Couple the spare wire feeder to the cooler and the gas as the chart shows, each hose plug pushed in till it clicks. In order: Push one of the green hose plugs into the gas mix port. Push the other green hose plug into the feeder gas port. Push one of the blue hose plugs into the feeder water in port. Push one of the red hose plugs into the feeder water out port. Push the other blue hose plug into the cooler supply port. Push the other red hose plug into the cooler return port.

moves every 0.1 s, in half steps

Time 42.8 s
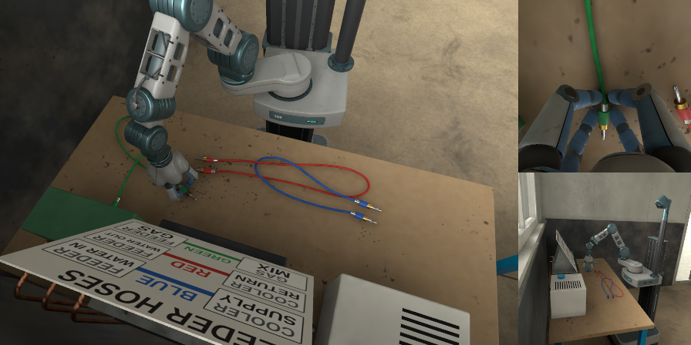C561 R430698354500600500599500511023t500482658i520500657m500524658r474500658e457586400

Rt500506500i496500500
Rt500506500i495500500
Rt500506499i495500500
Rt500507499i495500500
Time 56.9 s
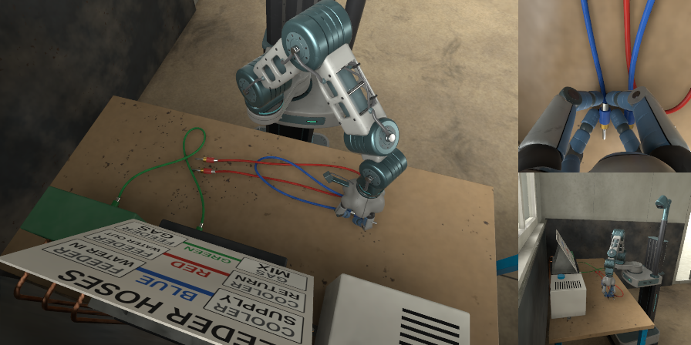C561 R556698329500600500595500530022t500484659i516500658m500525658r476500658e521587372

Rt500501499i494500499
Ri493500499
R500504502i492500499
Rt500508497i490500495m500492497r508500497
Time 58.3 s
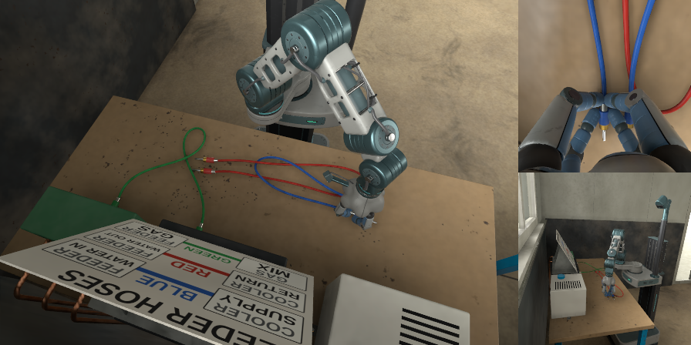C561 R556697329500600500596500529015t500486657i512500658m500520655r478500657e520587372

R479456494500516498500
R471444493500522500500
R457444488500532500500
R444454484500542500500
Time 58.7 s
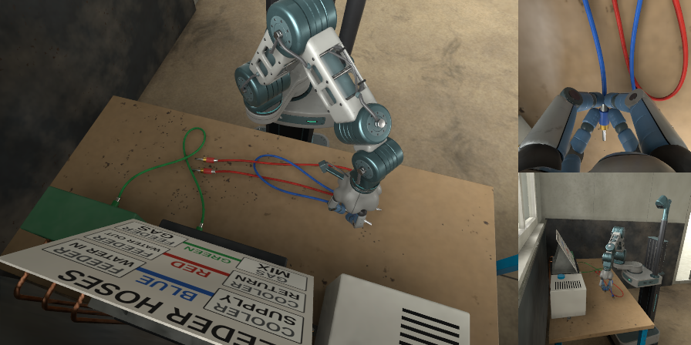C561 R548686327500600500600500510014t500486657i512500658m500520655r478500657e514583376

R432468481500550500500
R429478479500552500500
R427488479502554500500
R427494479500554500500
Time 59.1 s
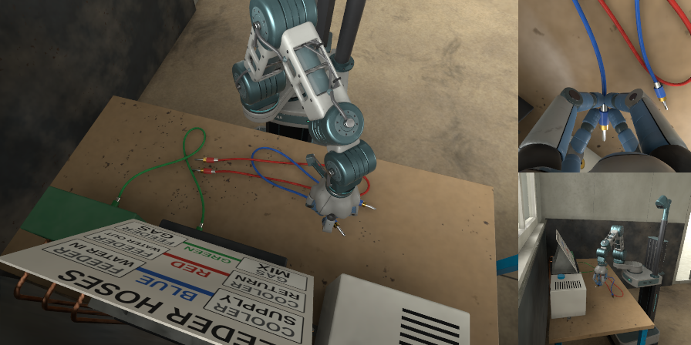C561 R533682323500600500596500472014t500487657i512500658m500520655r478500657e506581379

R425500480500554502500
R428502481500554502500
R427504479500554500500
R427506479500554500500
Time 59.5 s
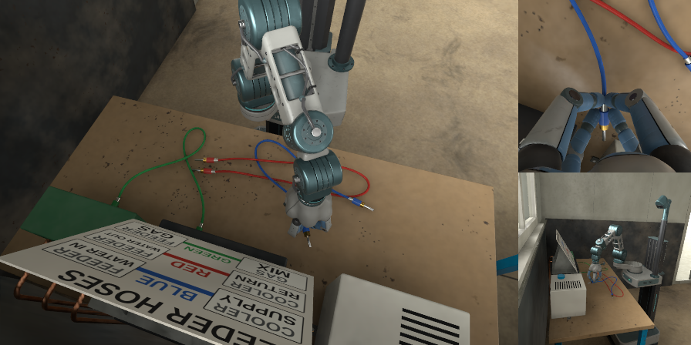C561 R518683318500600500577500437014t500487657i512500658m500520655r478500657e500581378

R432510481500550500500t500523486
R440514482500546500500
R448520485500538500500
R459524488500532500500
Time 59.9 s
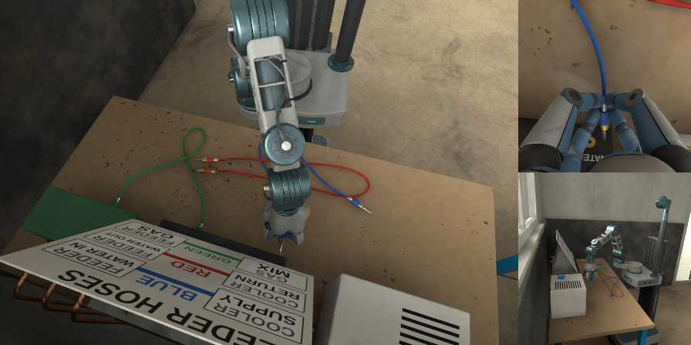C561 R506686315500600501554500416013t500487657i512500658m500520655r478500657e496583376

R471522491500522500500e485510490
R481516494498514500500e489508493
R490508499e496504496
R498504500500502502500e498502500
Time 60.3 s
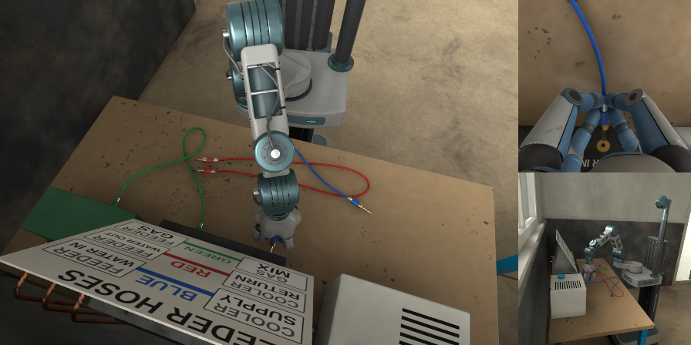C561 R502689314500600500546500411013t500488657i512500658m500520655r478500657e493584374

Re500502500
hold
R500498500
R500498498
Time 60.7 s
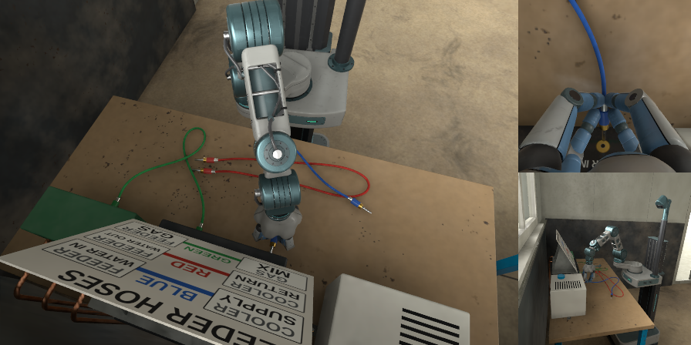C561 R502689314500600500546500411013t500488657i512500658m500520655r478500657e493585374

R497498494
R495498490
R495498490500498500500
R495498490
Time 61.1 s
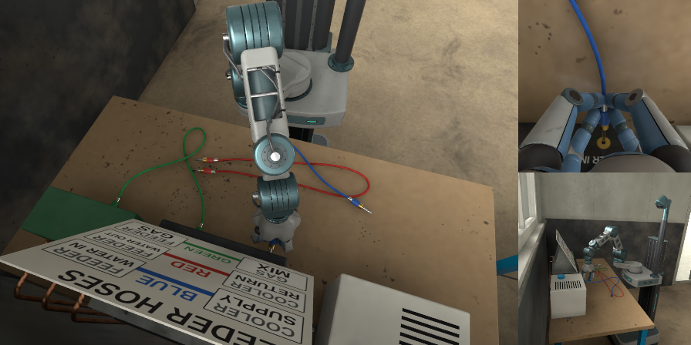C561 R501689312500600500547501412013t500488657i512500658m500520655r478500657e493585373

R497500490
R497500490
R497500492
R497498492
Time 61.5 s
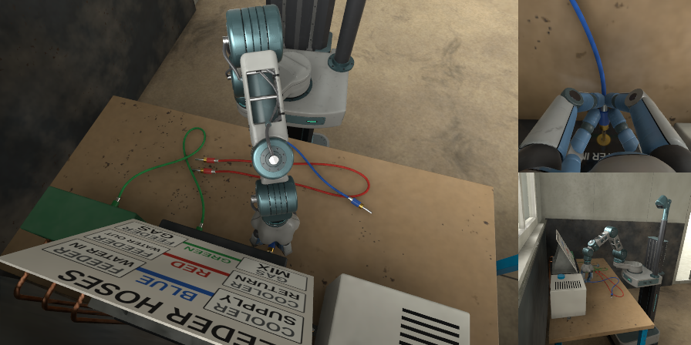C561 R501689311500600501547501412013t500488657i512500658m500520655r479500657e493586371

R497496492
R499496492
R499496494500502500500
R497496494t500521487i469500477m500476485r530500482
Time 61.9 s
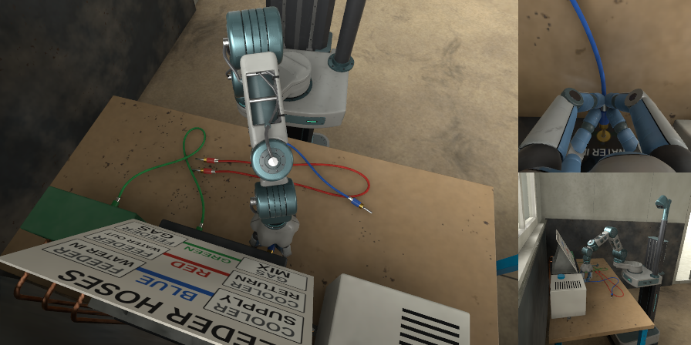C561 R500688309500600501546501411010t500488657i512500658m500517654r480500656e493586370

R497498492500504500500r529500482
R497500490i468500476m500475484r530500481
R495500488
R493500487
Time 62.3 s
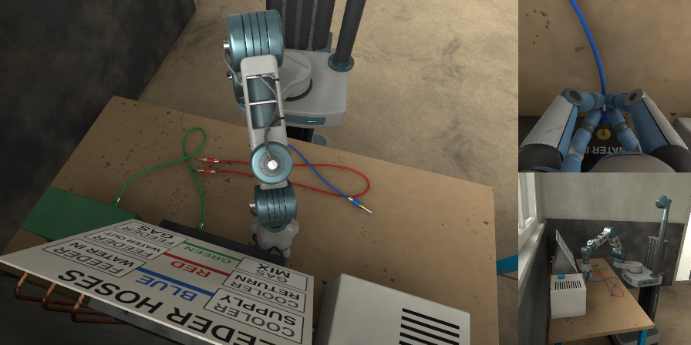C561 R500688308500600501545501411010t500488657i512500658m500517654r480500656e493587369

R492500485
R495500488
R495498492
R495500492
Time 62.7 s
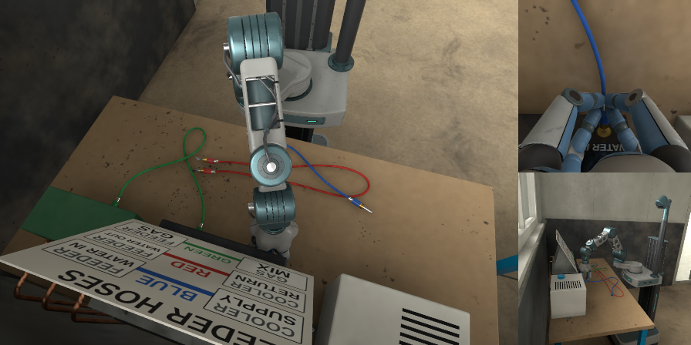C561 R500688307500600501546501411010t500488657i512500658m500517654r480500656e493587368

R495500492
hold
R497500494
R498500498t500514491i478500484m500482490r522500487
R500498500t500499497i497500494m500496498r507500496
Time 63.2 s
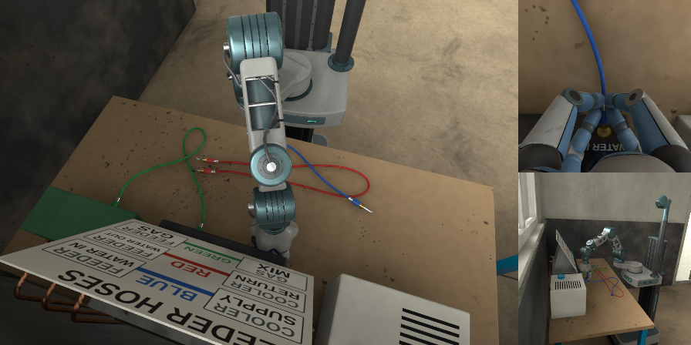C561 R500688307500600501545501411011t500488657i512500658m500517654r480500656e493587368

R500498502t500488501i512500500m500507503r496500501
Rt500486501i514500500m500508503r495500501
R500500502m500509503r495500501
R500502504498500500500t500495501i507500501m500508503r495500501
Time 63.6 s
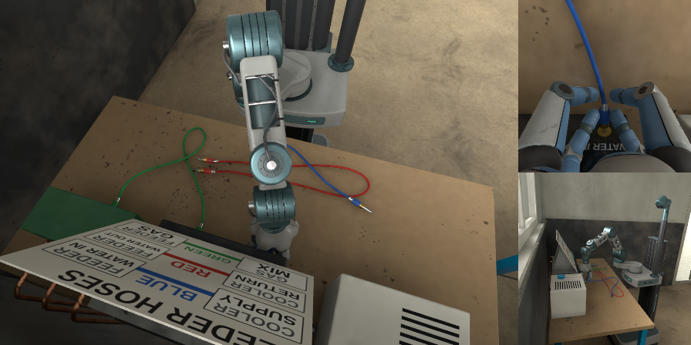C561 R500688307500600500545500411032t500474657i524500657m500525657r475500657e493587369

R503504510494500501500m500503501r498500500
R506506515490500503500t500505500i496500500m500495500r505500500
R506510519486500505500m500493499r505500500
R508510521485500506500t500505500i495500500r505500500
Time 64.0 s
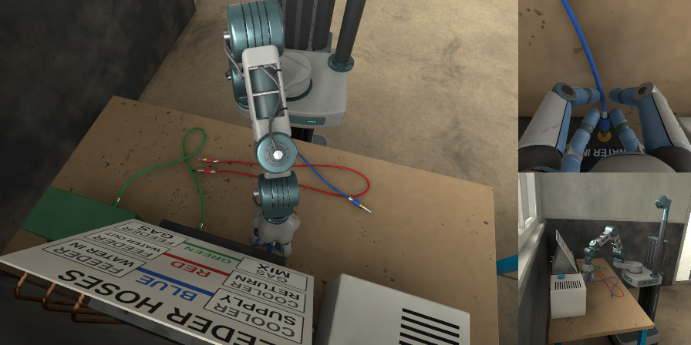C561 R501689310497600492545494411025t500479657i522500657m500523658r477500658e494585373

R506506519488500503500t500505500i495500500m500494500r499500500
R504504516492500503500t500504501i496500500m500495500
R503504508t500501500i497500499m500497499r504500499
R502504502t500506497i487500494m500486493r517500494
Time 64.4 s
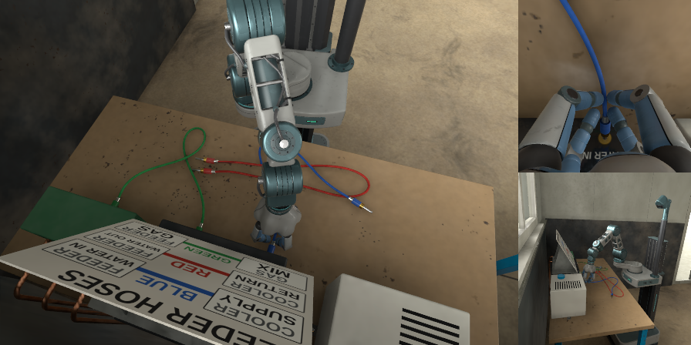C561 R501690312495599487545490411015t500485656i518500657m500519658r478500657e494583378

R499502494t500511494i479500489m500478488r526500489
R497500488t500512494i480500489m500478488r523500489
R494498484t500512493m500479488r519500489
R494498481498502500500m500481489r517500490
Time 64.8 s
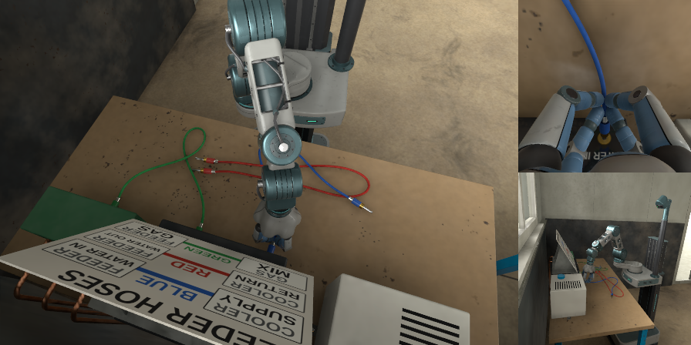C561 R501690311495599488546492411011t500485656i513500655m500515656r486500655e494583376

R491498475t500511494i485500491m500483490r516500491
R489498471t500510495i485500492m500484491r515500492
R487498467
R487498471
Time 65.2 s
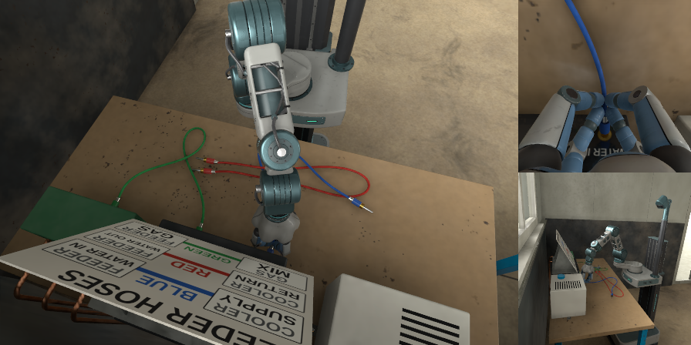C561 R500690308495599489546492411010t500486656i514500655m500515656r487500655e494584374

R492498477
R492498479r514500492
Rt500509495i486500492
Rt500509496m500485492
Rr513500493
R494498484t500506497i489500494m500488493r511500494
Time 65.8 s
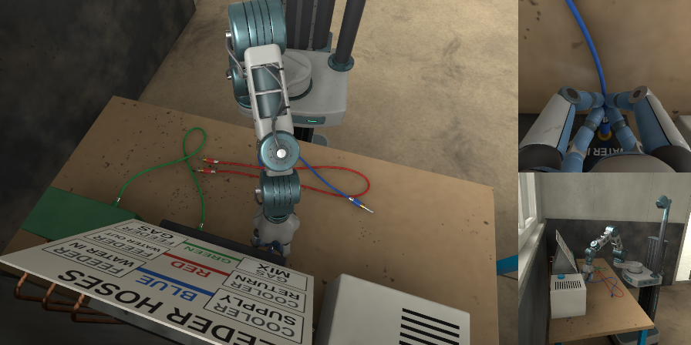C561 R500690308495599489546492411010t500486656i514500655m500515656r487500655e494585373

R497498492t500497499i500500498m500499497r499500498
R502494504t500486502i513500502m500512501r487500502
R506488517t500483502i518500502m500516501r482500502
R509474527t500481503i520500503m500517502r481500503
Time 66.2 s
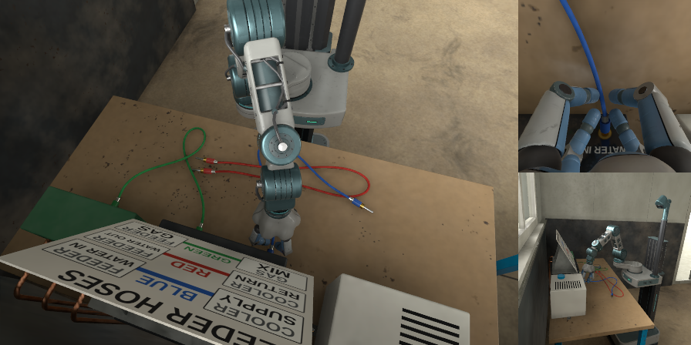C561 R500688310495599487545490411034t500473657i525500657m500526657r475500657e494583377

R507458531500502500500t500487501i510500501m500510501r489500501
R496452535502510500500t500497501m500504501r496500501
R476458543504524498500t500502500
R463468550504534498500m500499500r501500500
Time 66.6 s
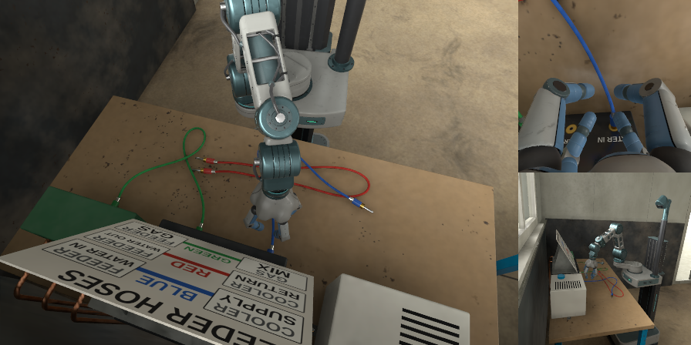C561 R498679319495599488534491406047t500467658i532500657m500533658r467500658e492579386

R453478555504540498500
R448486560504544498500
R442490562506548497500
R438494565506550497500
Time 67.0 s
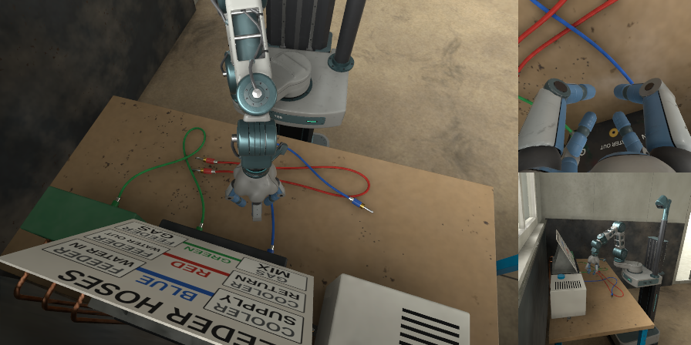C561 R487676332493600493502493400045t500468658i532500657m500532657r468500657e487576398

R438498565506552495500
R439502567504552496500
R437506567504552496500
R437512567504552496500
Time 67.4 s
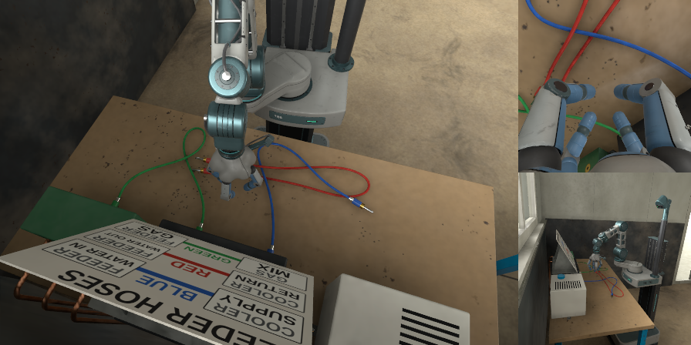C561 R474677346495600497464496407045t500468658i532500657m500532657r468500657e483575408

R437516567504552496500
R440518563504550496500
R444518558502546496500e481500530
R453516551500540496500
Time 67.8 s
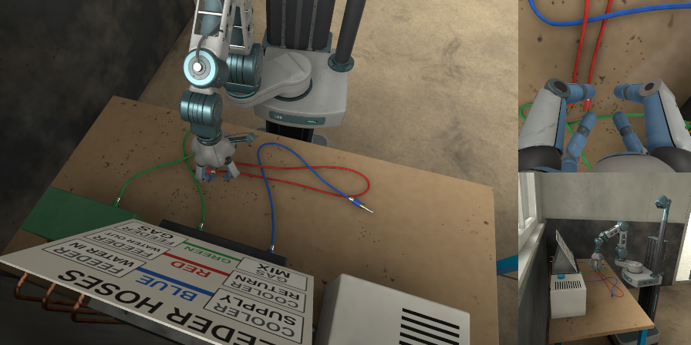C561 R461681358498600500434498425045t500468658i532500657m500532657r468500657e479575415

R460512542500532496500
R469510531502524498500
R478508520502516498500
R487504513500510500500
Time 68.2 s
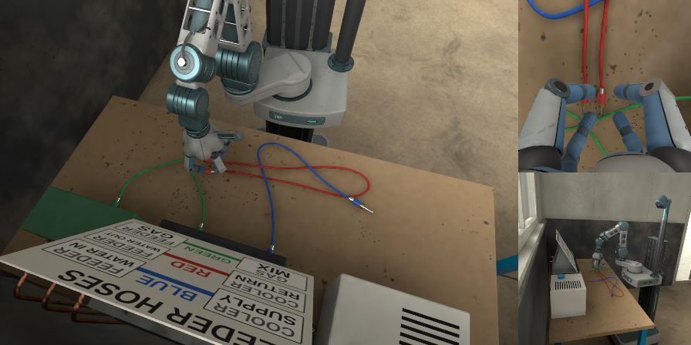C561 R456683365500600500422500437045t500468658i532500657m500532657r468500657e478575418

hold
R500500502500502500500
hold
hold
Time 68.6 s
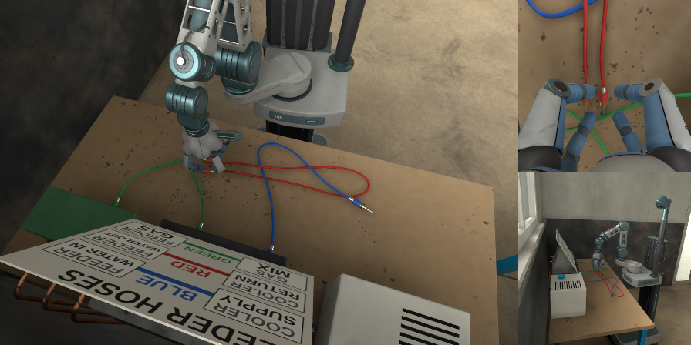C561 R455683365500600500421500438045t500468658i532500657m500532657r468500657e478575419

R500514500
R502528500500502500500
R502544502e480504478
R502550504500504500500e473506475
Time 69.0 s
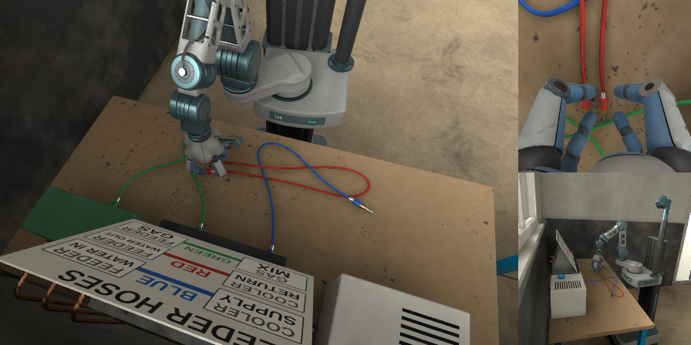C561 R456690365500600501421500439045t500468657i532500657m500532657r468500657e475576416

R502548504e475508472
R502542500e481508474
R500530500e486508481
R500520500e491506489
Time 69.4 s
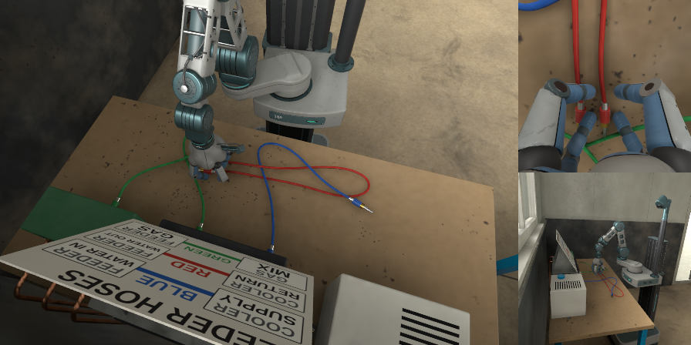C561 R456698366500600501420500440045t500468657i532500657m500532657r468500657e471578410

R500510500
hold
hold
Rt500505500i496500500m500495500r505500500
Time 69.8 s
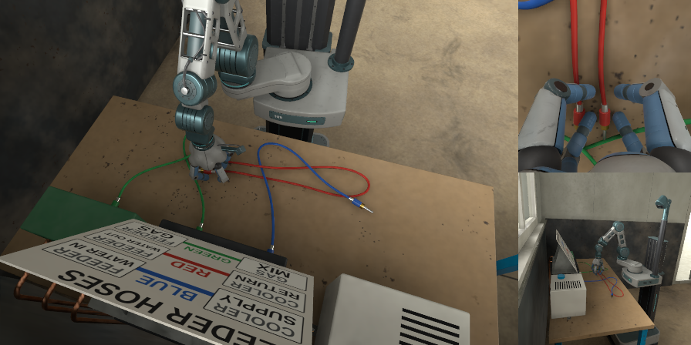C561 R456699366500600500420500440044t500468657i532500657m500532657r468500657e470578409

hold
Rt500505500i496500500
Rt500505500i496500500m500495500r505500500
Rt500505500i496500500m500495500r505500500
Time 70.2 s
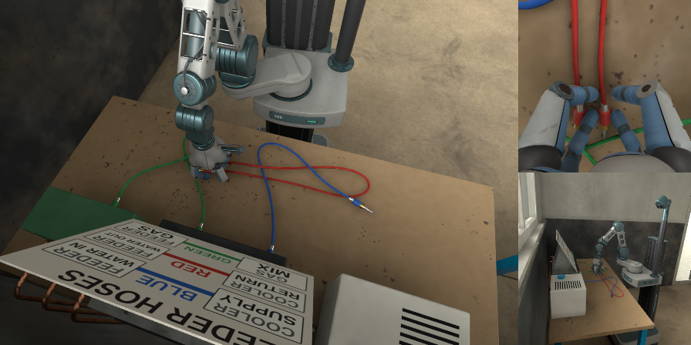C561 R456699366500600500420500440034t500474658i528500657m500527657r473500657e470578409

Rt500505500i496500500
Rt500505500i496500500m500495500r505500500
Rt500505500i496500500m500501500r499500500
Rt500505500i496500500m500501500r499500500
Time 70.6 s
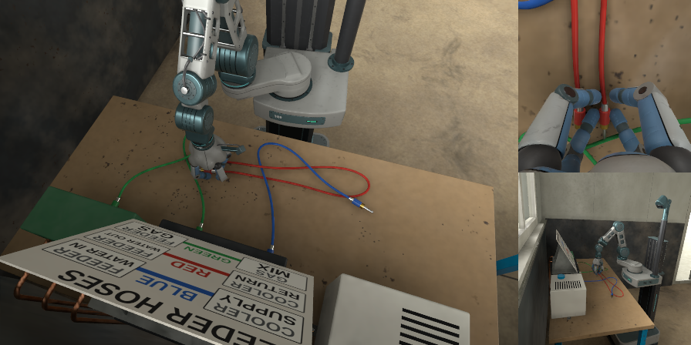C561 R456698366500600500420500440025t500481658i523500657m500524658r476500658e471578409

Rt500505499i496500500
Rt500506500i496500501
Rt500505500i496500500
Rt500505500i495500500
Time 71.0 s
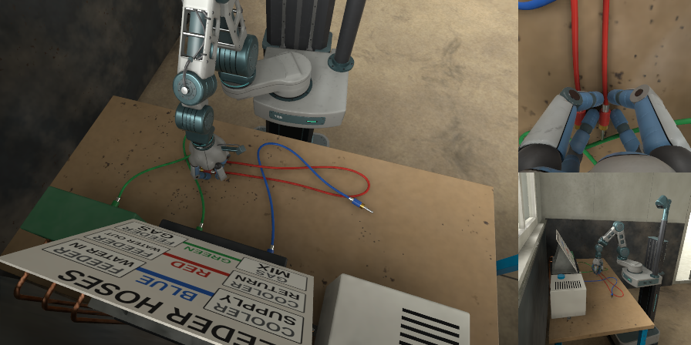C561 R456698366500600500420500440021t500485658i519500658m500525658r475500658e471578409

Rt500506500i494500500
Rt500502499i493500499
Ri492500499
Rt500503498i496500498m500498499r501500499
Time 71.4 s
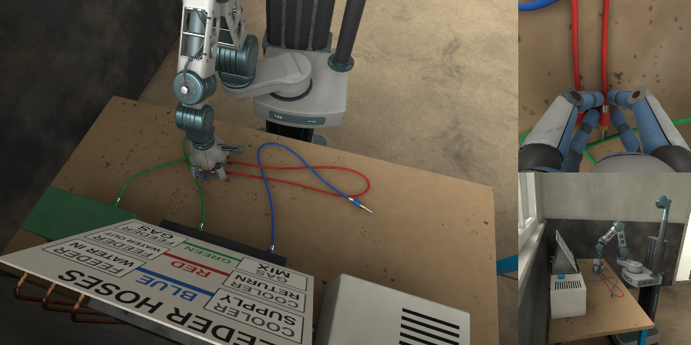C561 R456698365500600500420500440021t500486659i517500659m500526658r475500658e471578409

Rt500513494i484500492m500486494r514500494
Rt500521489i472500483m500474487r526500487
Rt500526484i464500475m500466480r533500480
hold
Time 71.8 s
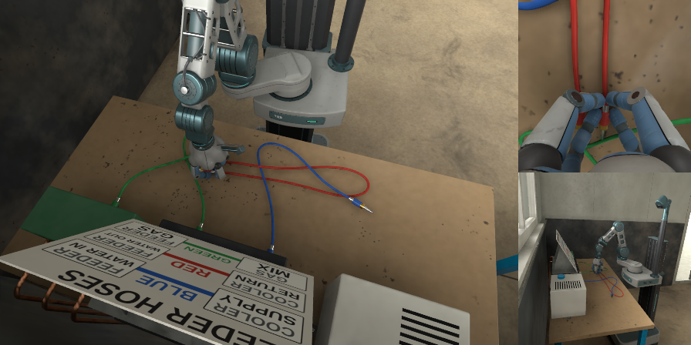C561 R456698366500600500420500440014t500489658i515500658m500522657r481500656e471578409

Rr528500482
hold
hold
R502488496500496500500
R505472489500488500500
